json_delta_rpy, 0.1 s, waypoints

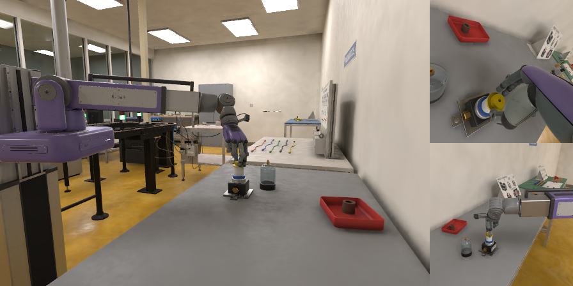R 669 29 120, -1 0 -100, 36 -93 -1, 36, tips 15 22 122, 24 73 123, 6 73 123, -8 29 71, -18 31 65. Base. Camera 642 -842 312, -7 99 -14, 100 7 -1

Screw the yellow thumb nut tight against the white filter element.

{"arm": {"position": {"x": -0.4, "y": 0.3, "z": 0.4}, "rotation": {"roll": -0.1, "pitch": -0.4, "yaw": 28.0}, "thumb": {"thumb_x": 0.2, "thumb_y": 0.3, "thumb_z": 0.1}, "index": {"index_x": 0.7, "index_y": 0.1, "index_z": 0.0}, "middle": {"middle_x": 0.1, "middle_y": -0.2, "middle_z": 0.1}, "ring": {"ring_x": 0.0, "ring_y": 1.0, "ring_z": 3.0}, "little": {"little_x": 1.3, "little_y": 0.0, "little_z": 4.6}}, "base": {"forward": 0.3, "left": 0.6, "turn_left": 0.0}}
